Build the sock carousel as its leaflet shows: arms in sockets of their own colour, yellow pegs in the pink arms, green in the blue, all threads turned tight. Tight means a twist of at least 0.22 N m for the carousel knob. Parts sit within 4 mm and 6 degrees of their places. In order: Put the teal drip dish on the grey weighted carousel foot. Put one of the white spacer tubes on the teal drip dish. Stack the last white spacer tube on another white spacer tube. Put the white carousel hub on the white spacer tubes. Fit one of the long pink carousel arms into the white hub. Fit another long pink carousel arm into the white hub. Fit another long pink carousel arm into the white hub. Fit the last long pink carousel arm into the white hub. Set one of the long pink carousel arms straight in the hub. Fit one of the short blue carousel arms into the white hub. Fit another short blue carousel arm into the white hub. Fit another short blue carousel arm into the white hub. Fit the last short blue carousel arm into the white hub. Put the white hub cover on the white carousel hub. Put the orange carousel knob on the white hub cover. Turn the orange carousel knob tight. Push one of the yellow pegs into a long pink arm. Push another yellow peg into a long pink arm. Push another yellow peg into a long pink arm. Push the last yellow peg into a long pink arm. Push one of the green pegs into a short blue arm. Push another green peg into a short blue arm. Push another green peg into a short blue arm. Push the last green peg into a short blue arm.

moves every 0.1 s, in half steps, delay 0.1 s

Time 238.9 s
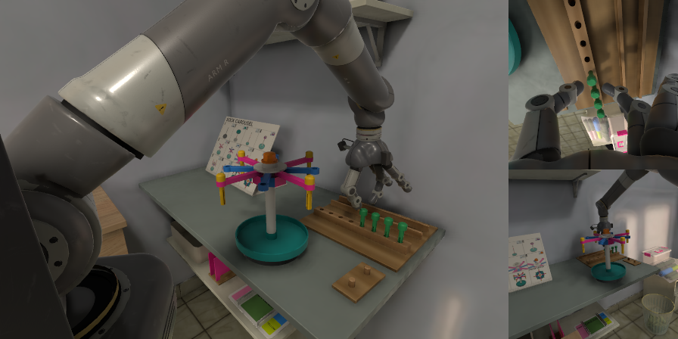C519 R576584414506600502592494539032t500471676i530621660m500527678r470624657e509473348

R500530500e508512502
R500518500e504506502
R500506500e502502500
hold
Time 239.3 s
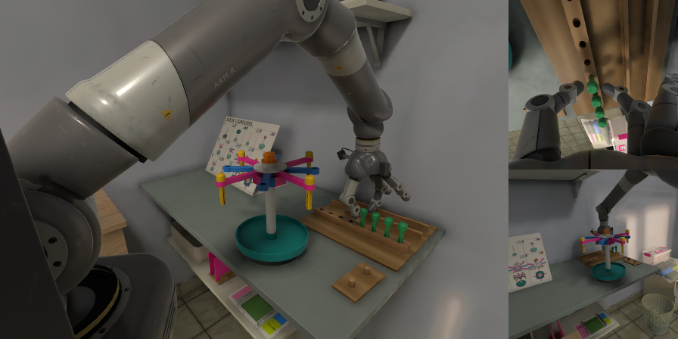C519 R576590414506600502592494539032t500471676i530621660m500527678r470624657e512475349

hold
hold
Rt500504500i500503497m500495500
hold
Rt500504500m500495500
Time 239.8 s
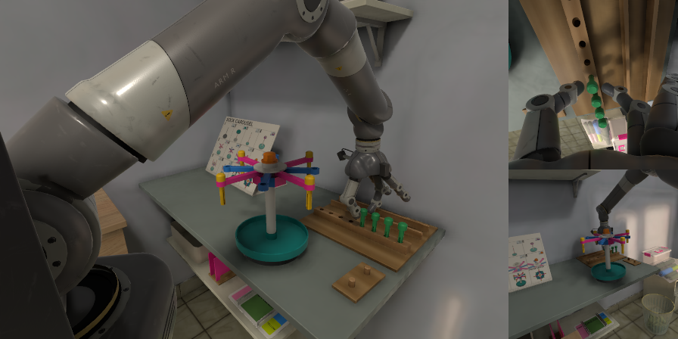C519 R576590414506600502592494539028t500473676i530621660m500524678r470624657e512475349

Rt500504500m500495500
Rt500504500m500495500
Rt500504500m500495500
Rt500501500m500499500
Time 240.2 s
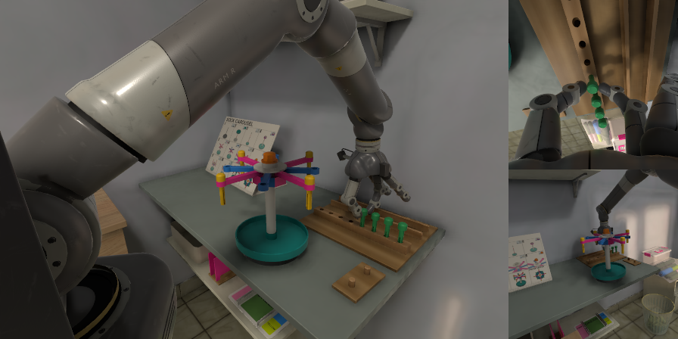C519 R576590414506600502592494539019t500477676i530620661m500519678r470624657e512475349

Rt500508497i500502498m500485494r500497502
Rt500518493i500499501m500471486r500493506
Rt500526488i500495504m500461478r500492506
R500498500i500493505m500463479r500492506
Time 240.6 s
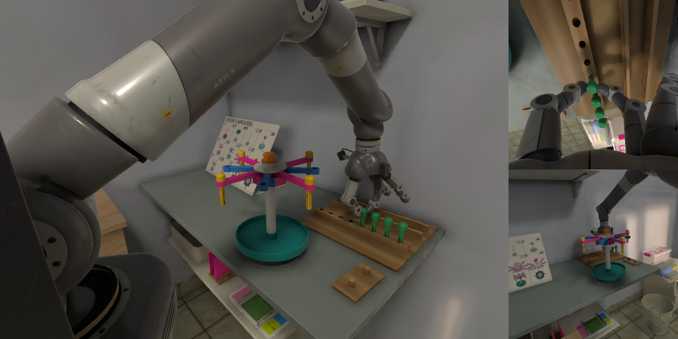C519 R576590414506600502592494539014t500478675i530619663m500516677r470620661e512475349

R500492500t500526488i500493505m500462479r500492506
R500482500i500492505r500492505
R500470500i500492505r500492505
R496458498502502500500i500492505r500492505
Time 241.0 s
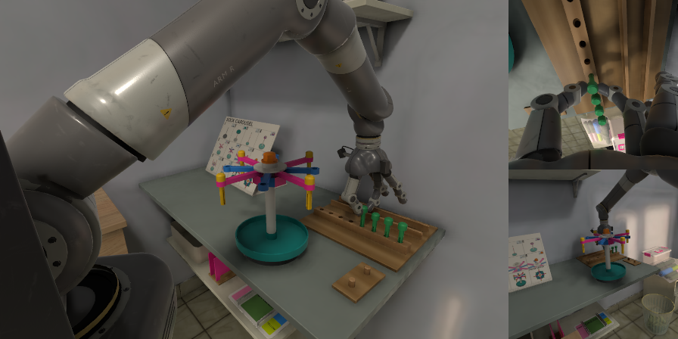C519 R576587414506600502592494539014t500479675i530609669m500516677r470609668e511475348

R490446492506506502500i500492504r500492505
R480436486510514504500i500494503r500492505
R468426481514522506500i500495502r500492504
R455418477516526506500i500495502
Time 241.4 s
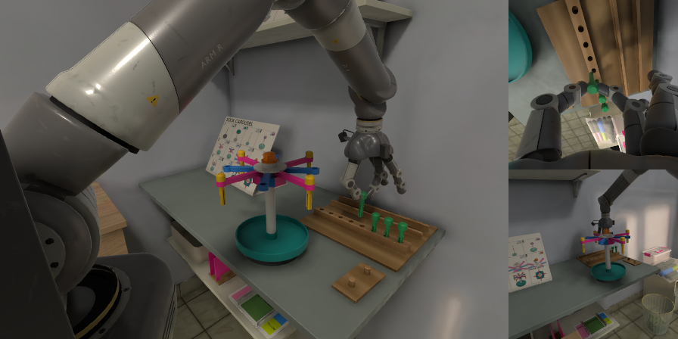C519 R572575412505600508595493532014t500479675i530600674m500516677r470600674e507467343

R447410473516526506500
R441408475516524506500i500497502r500498501
R438408481514522504500
R436408487508516504500
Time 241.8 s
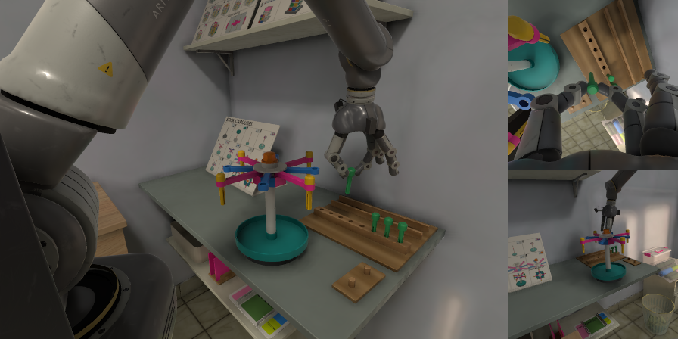C519 R560555407505598520599493512013t500479675i530596676m500516677r470596676e494451331

R432410494504510504500
R428416504500504502500
R424422514496496502500
R421432530490488500500
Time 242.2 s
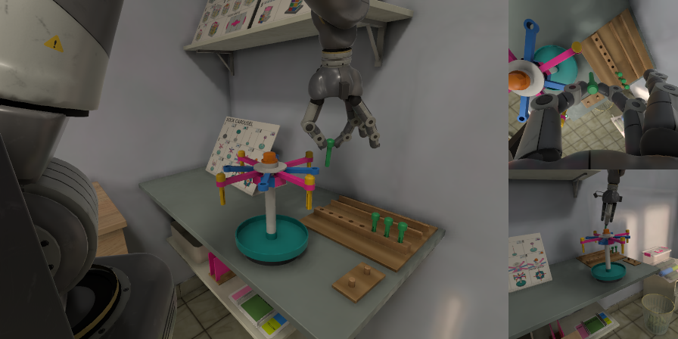C519 R545535407506597523600493505013t500479675i530595677m500516677r470595676e477441323

R419450544486480500500
R419470558482474498500
R422494570480470496500e517516546
R430512576482470496500
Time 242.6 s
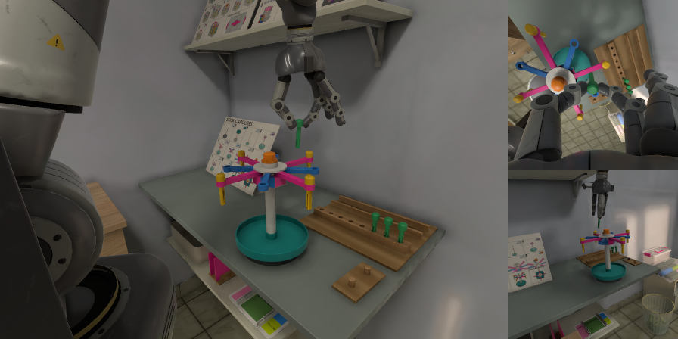C519 R527526417504599513597493521013t500479675i530595677m500516677r470595676e471440325

R444526569484474496500
R457526553488482496500
R473520537494490498500
R486510520498494498500
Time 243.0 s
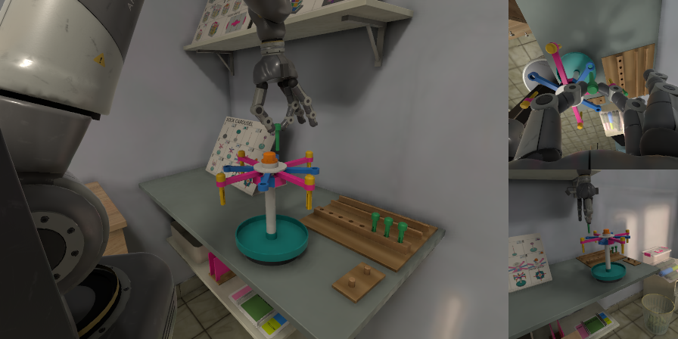C519 R516531430506600503592494538013t500479675i530595677m500516677r470595676e475445337

R494504506
hold
hold
hold
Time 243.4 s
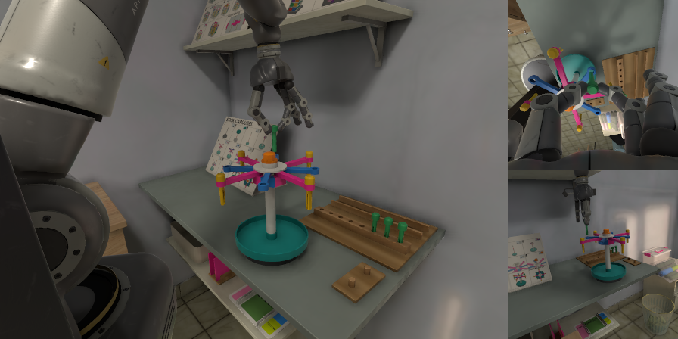C519 R515532432506600502591493540013t500479675i530595677m500516677r470595676e476446340

R502500500
hold
R502500500
R502500500
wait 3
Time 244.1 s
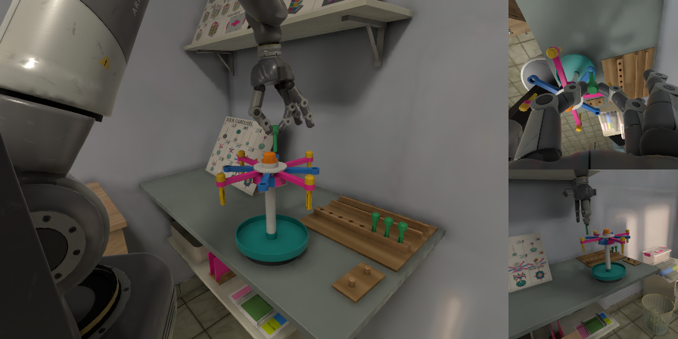C519 R515532432506600502591493540013t500479675i530595677m500516677r470595676e476446340

R500502500
R500506502
R500512502500500502500
R500516502
R500522500
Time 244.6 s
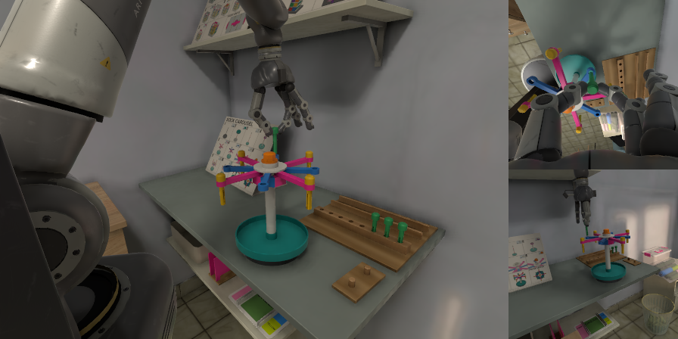C519 R515534432506600502592494540013t500479675i530595677m500516677r470595676e476446340

R498526500
R498538500
R500548500
R502550500
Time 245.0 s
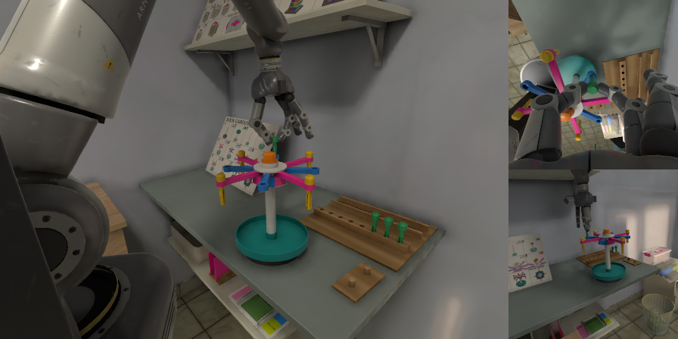C519 R515541432505600502592494540013t500479675i530595677m500516677r470595676e477447341

R500544498502500500500
R500530498
R500516500
hold
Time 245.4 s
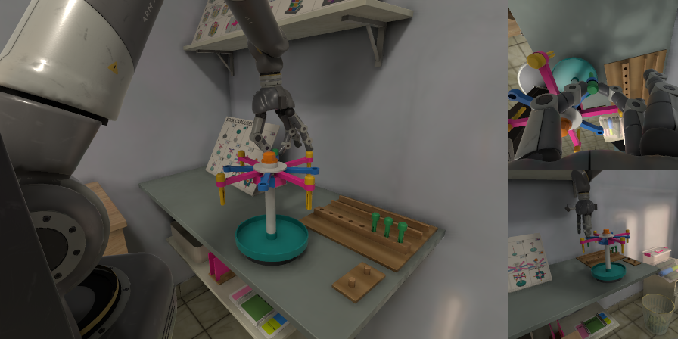C519 R515549432505600503592494540013t500479675i530595677m500516677r470595676e479448343

hold
hold
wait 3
R498502500
hold
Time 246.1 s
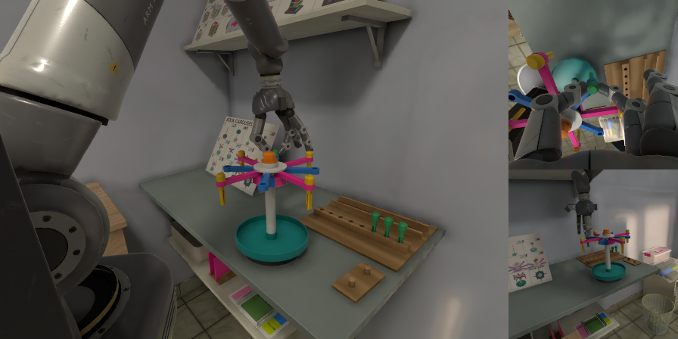C519 R515550432505600503592494540013t500479675i530595677m500516677r470595676e479449343

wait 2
R500500500t500513495m500480492
R500498500t500499500m500499500
R500498500t500498500m500501500
R500496500t500498500m500502500
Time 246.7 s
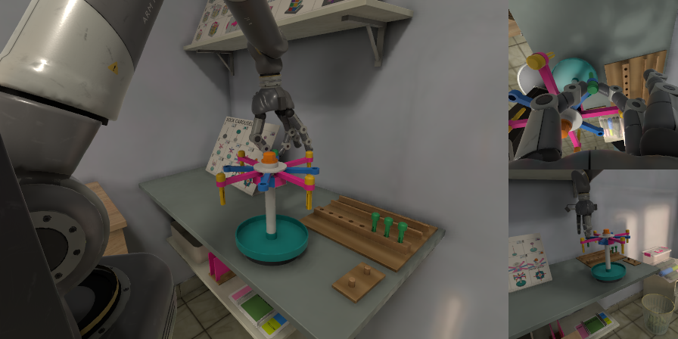C519 R515550432505600503592494540015t500478675i530595677m500517678r470595676e479448343

R500490500t500497500m500503500
R502482498t500494500i500508496m500507500r500508496
R506470492t500494500i500517491m500507500r500517491
R516460482498496500500t500497500i500517490r500517490
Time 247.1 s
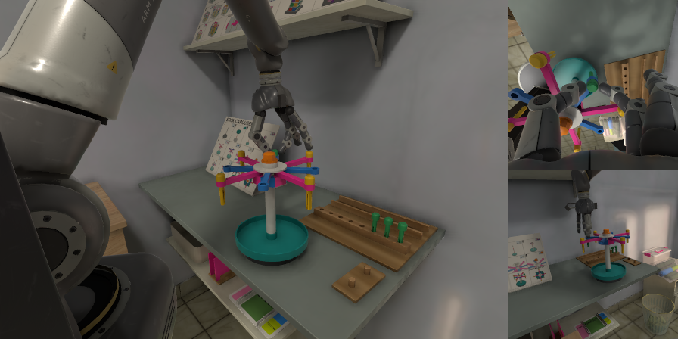C519 R515547432505600503592494540023t500474675i530597676m500521678r470596676e478448342

R529454463498492500500i500513491r500516489e501488468
R543456443498488500500i500506495r500513490
R556468421496482498500i500507495r500511492
R562484409494478498500i500508494
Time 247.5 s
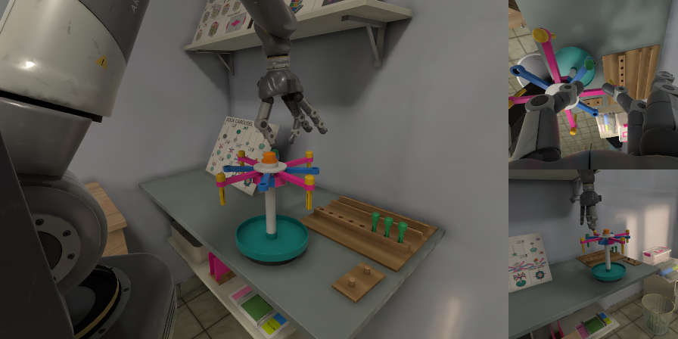C519 R523537422506600502588494547032t500471675i530611668m500526678r470619661e477444333

R566504405494478498500i500514488r500503497
R572518406494482496500i500510492
R574536418494486496500i500505496r500503497
R579552434492492496500i500503497r500503497
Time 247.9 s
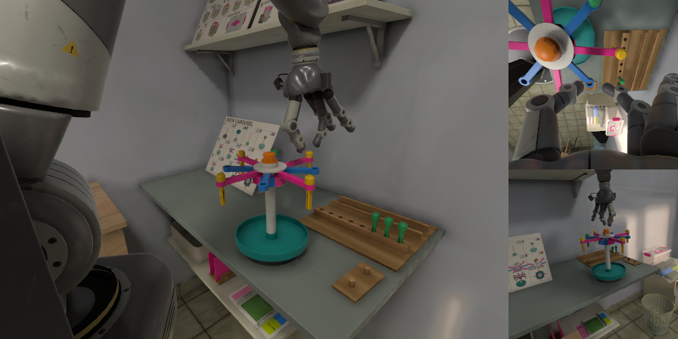C519 R536538403508600500580494559032t500471675i530622660m500526678r470621660e476441326

R583568458492498494500
R584578480494504494500i500502498
R582584504494512494500i500504496r500503497e575546538
R581586524496518494500i500504496
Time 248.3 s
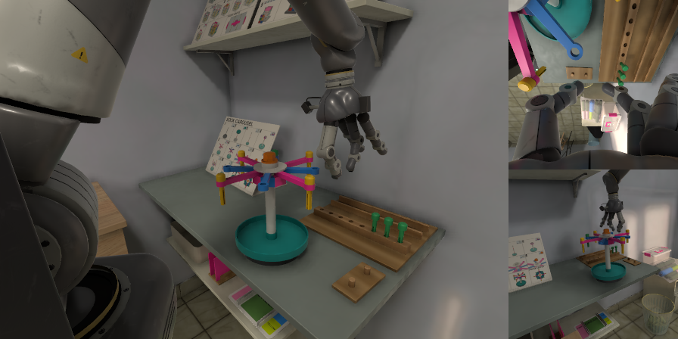C519 R554552393511599495579495562032t500471675i530622660m500526678r470620661e485446328

R577586540496520494500r500503497
R571582550494520494500i500504496r500503497
R563572553494520494500i500503497r500503497
R553562549496518494500r500506494
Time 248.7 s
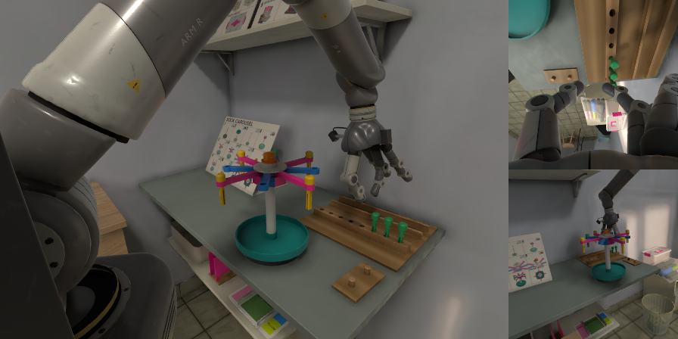C519 R571571400512599488587495550032t500471675i530622660m500526678r470618662e502462342

R537542537498512494500
R521524526498506496500
R508510514i500503497
R502504506
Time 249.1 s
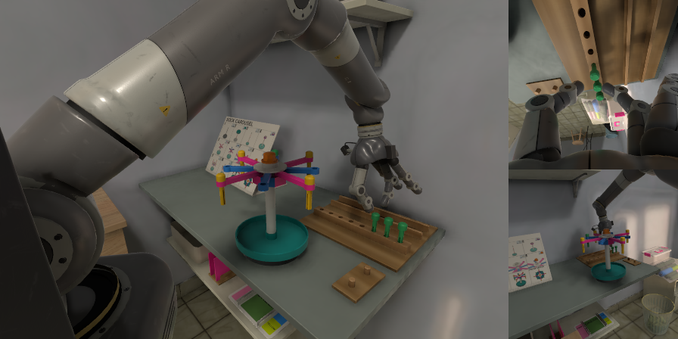C519 R580581407512598484591495541032t500471675i530621660m500526678r470619662e509475352

R500500502502500498500
Ri500503497
R500498500
hold
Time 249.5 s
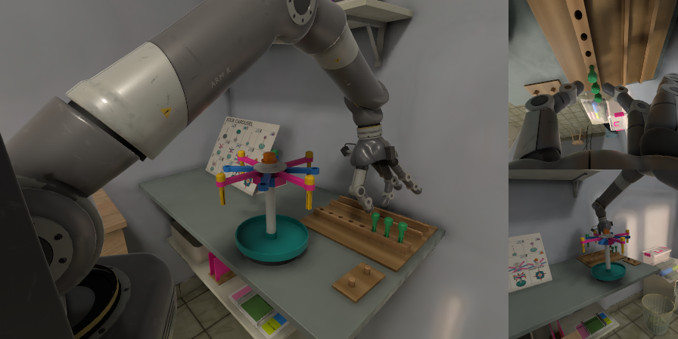C519 R581582408513598484591494541032t500471675i530620661m500526678r470619662e509476353

Ri500503497
R500506500
R502516498500502500500i500503497
R502526498i500503497
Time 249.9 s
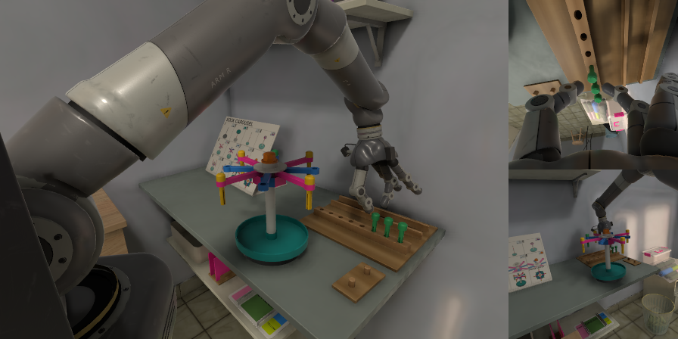C519 R581583408513598484591494541032t500471675i530618663m500526678r470619662e509476353

R502532500
R502530500
R500522500
R500512500i500506495
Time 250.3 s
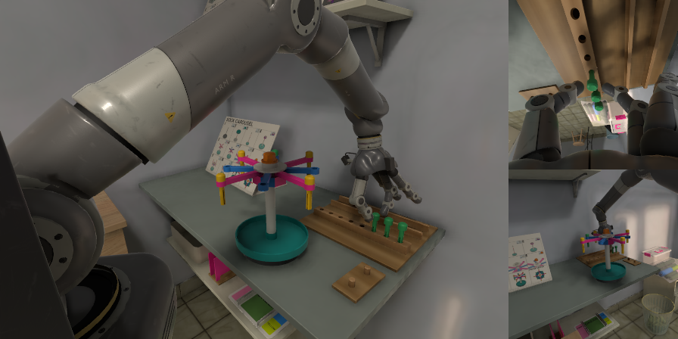C519 R581589408513598484591494540032t500471675i530616665m500526678r470619662e511479354

hold
hold
Ri500505496
Ri500505496
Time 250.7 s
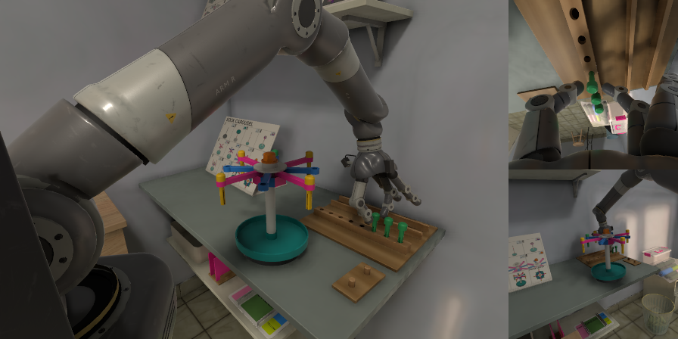C519 R581590408513598484591494540032t500471675i530618663m500526678r470619662e511479354

Rt500504501i500506495m500495500
hold
Rt500504500m500495500
Rt500505500m500495500
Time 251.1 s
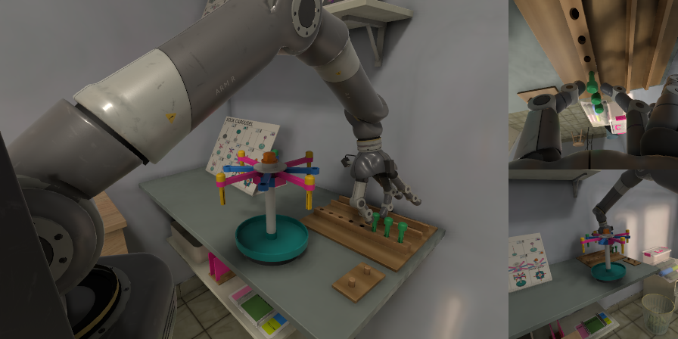C519 R581590408513598484591494540025t500474676i530624658m500522678r470619662e511479354

Rt500505500m500495500
Rt500505500m500495500
Rt500501500m500499500
Rt500510496i500498502m500484493r500504497
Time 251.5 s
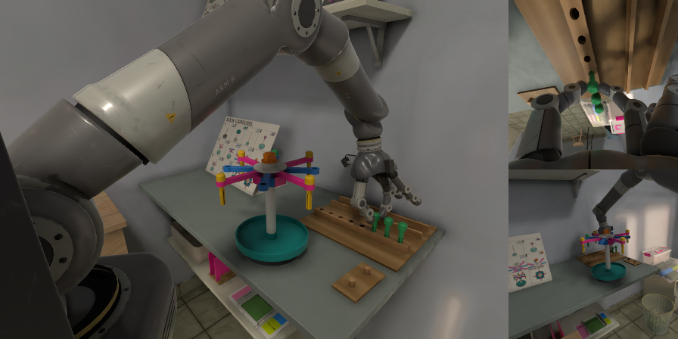C519 R581590408513598484591494540018t500478676i530625657m500519679r470619662e511479354

Rt500519492i500495505m500470485r500501500
Rt500526487i500492507m500461478r500496503
R500498500i500492507r500492507
R500492500t500526488i500492506m500462479r500492506
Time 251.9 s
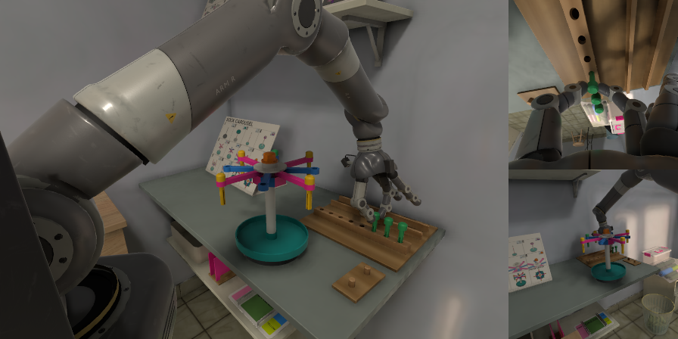C519 R581590408513598484591494540014t500480675i530619662m500517677r470616664e511479354

R500480500i500492506r500495504
R500468500i500493505r500495503
R494460494i500494504r500497502
R486452486500502500500i500497502e487466476
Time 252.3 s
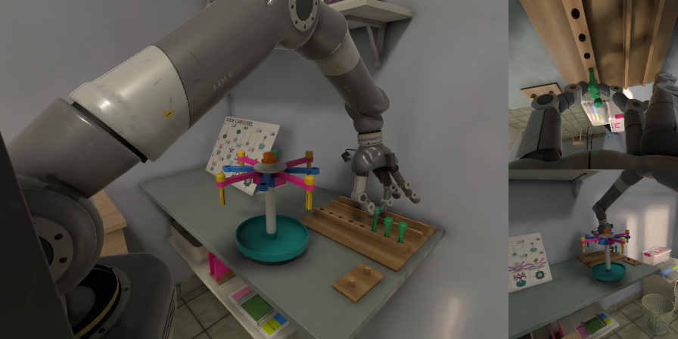C519 R581585408513598484591494540014t500480675i530609669m500517677r470607671e510478353

R475446471502504500500
R463442455502504502500i500498501r500503498
R453440441500506502500
R446438429500510502500
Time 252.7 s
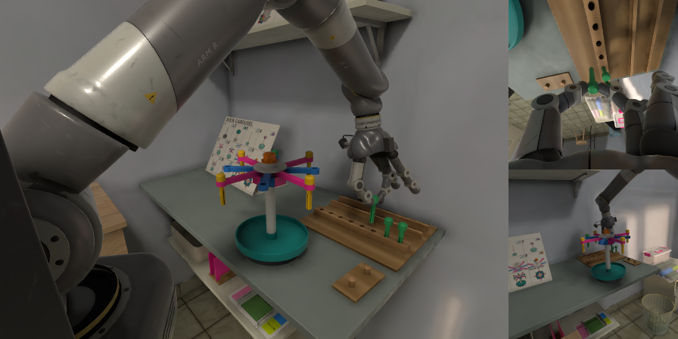C519 R574573400513598485592493538013t500480675i530606671m500517677r470605672e505466346

R444436423500514502500i500497501
R446434419498518502500
R446434421498522502500i500496502
R444434423496528502500i500494503
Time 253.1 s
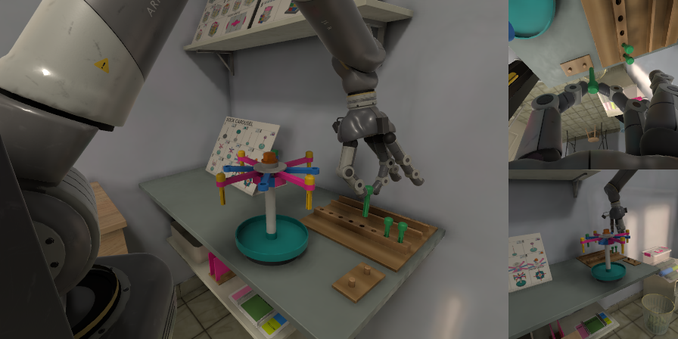C519 R562559383511598484596493527013t500480675i530602673m500517677r470605672e491450333

R438434429496532502500
R433434437494536502500
R425436446494544502500i500497501
R417442460494550502500
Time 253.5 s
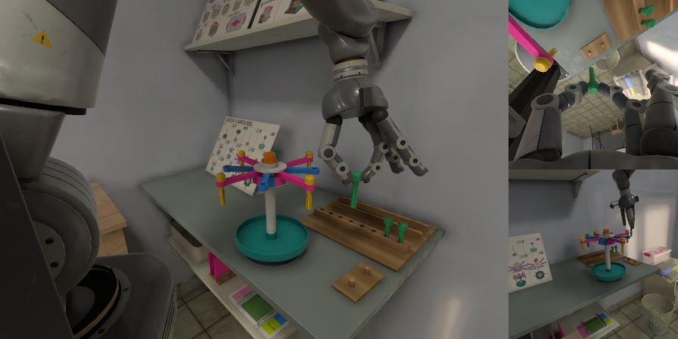C519 R548544368507598480600493502013t500480675i530597675m500517677r470605672e475440323

R407448478496556502500
R402458496496558502500
R398470516496560504500
R399480538498560504500
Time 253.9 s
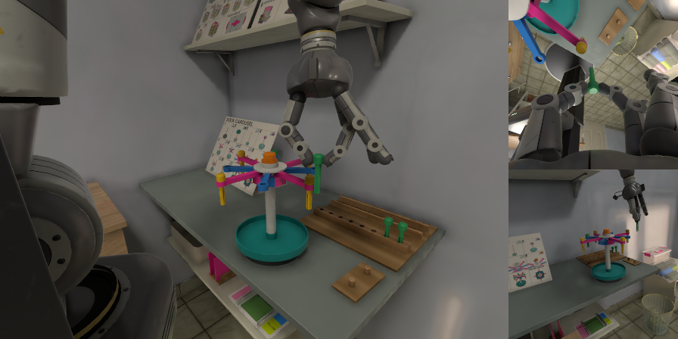C519 R527533364498598478591493460013t500480675i530595676m500517677r470605672e461436315

R409490550500556502500
R423498554502548500500
R443502547502536502500
R465502535502524502500
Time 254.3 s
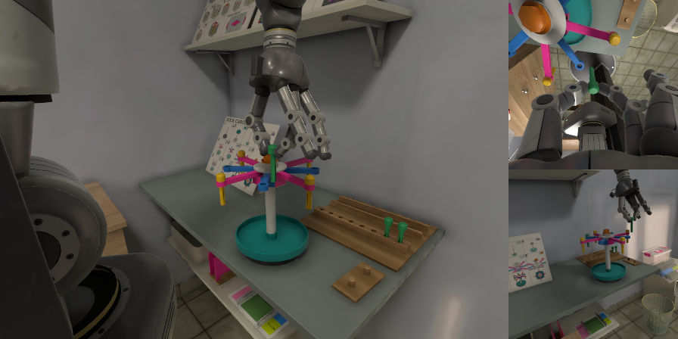C519 R508532375490598481569493428013t500480675i530595676m500517677r470605672e456435314

R482502520502514500500
hold
R498500502
R500500502
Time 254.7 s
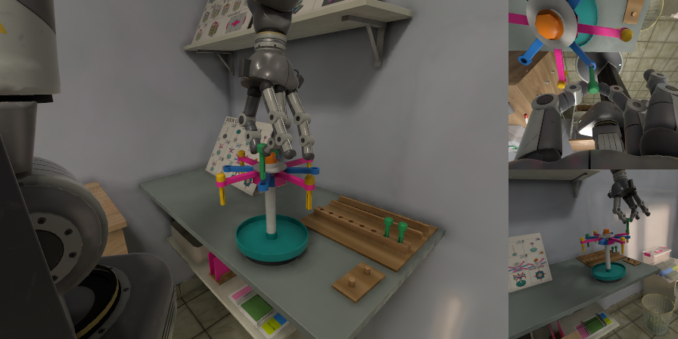C519 R505532378488598483562494422013t500480675i530595676m500517677r470605672e456435315

hold
R500502500
R502504500
R502510500498498500500
R500514500
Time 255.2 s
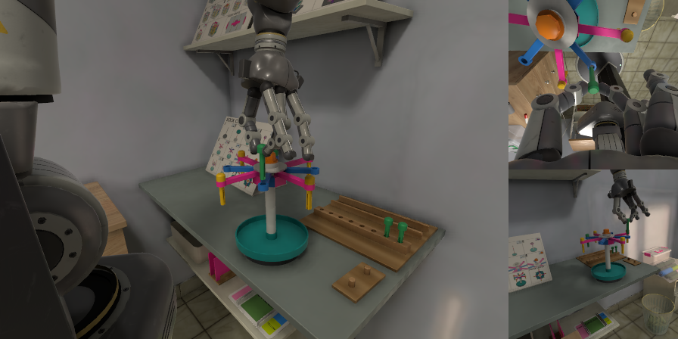C519 R505532379488598483562494422013t500480675i530595676m500517677r470605672e457435315

R498518500
R498522498500500498500
R500532498
R500544500
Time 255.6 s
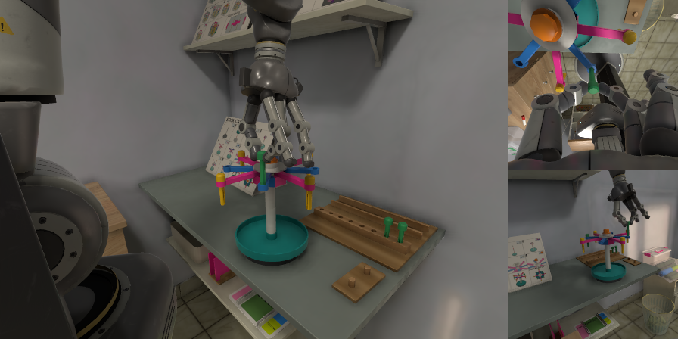C519 R505536378489598482563493423013t500480675i530595676m500517677r470605672e458435316

R500550500
R500548500
R500538500
R500522500
